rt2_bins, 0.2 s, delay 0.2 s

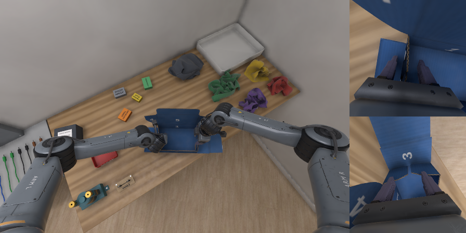R 420 -129 82, 1 14 -99, -100 3 -1, 70. L 436 87 35, 40 2 -91, -1 -100 -3, 54. Base. Head 0 69. Camera 217 0 900, 36 0 -93, 0 -100 0

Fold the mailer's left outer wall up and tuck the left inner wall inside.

0 128 128 128 128 128 128 61 128 131 128 129 128 128 236 128 128 128 128 128
